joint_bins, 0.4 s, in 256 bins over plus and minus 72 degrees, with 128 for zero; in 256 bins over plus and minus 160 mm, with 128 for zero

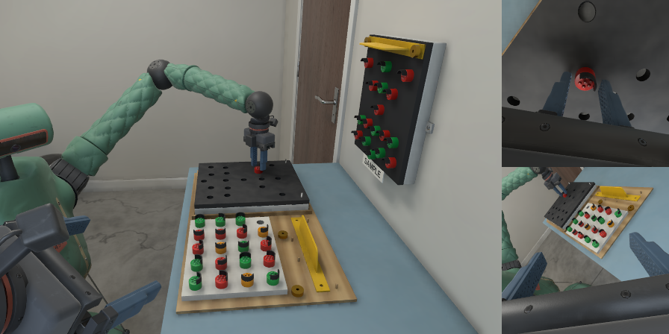R joints 64 101 -24 104 153 -77 -15, 493 -567 310, 43 81 -40, 73 -57 -37, 110. L joints 137 37 -124 99 -55 83 -98, 754 181 83, 0 -1 -100, 54 -84 0, 37. Torso joints 270. Base. Camera 617 -887 561, 9 91 -41, 99 -10 1

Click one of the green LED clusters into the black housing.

128 128 128 128 128 128 128 255 133 119 128 127 136 127 154 87 128 128 128 128
